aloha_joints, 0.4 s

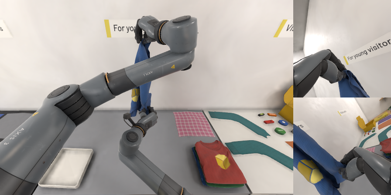R joints 21 -1 -47 91 -63 -81 156, 607 7 1061, 95 24 -22, 25 -97 1, 0, tips 17 44 121, 24 57 124, 6 56 124, -13 52 121. L joints 91 20 -56 77 -5 -109 86, 678 8 1384, 70 33 -63, -44 -50 -75, 0, tips 14 -39 123, 24 -51 125, 6 -53 125, -13 -48 121. Torso joints 694. Base. Head 0 35. Camera 138 0 1466, 82 0 -58, 0 -100 0
[1.582, 0.343, -0.985, 1.351, -0.084, -1.909, 1.494, 0.00, 0.014, -0.039, 0.123, 0.024, -0.051, 0.125, 0.006, -0.053, 0.125, -0.013, -0.048, 0.121, 0.360, -0.009, -0.812, 1.591, -1.095, -1.415, 2.717, 0.00, 0.017, 0.044, 0.121, 0.024, 0.057, 0.124, 0.006, 0.056, 0.124, -0.013, 0.052, 0.121, 0.694, 0.000, 0.000, 0.000, 0.001, 0.612]

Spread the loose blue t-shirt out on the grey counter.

[1.504, 0.449, -0.927, 1.518, -0.060, -1.890, 1.420, 0.00, 0.022, -0.074, 0.105, 0.022, -0.028, 0.114, 0.006, -0.043, 0.119, -0.013, -0.048, 0.121, 0.354, 0.097, -0.827, 1.717, -1.010, -1.394, 2.542, 0.00, 0.022, 0.070, 0.107, 0.022, 0.038, 0.116, 0.006, 0.048, 0.120, -0.013, 0.052, 0.121, 0.695, 0.000, 0.000, 0.001, 0.001, 0.614]
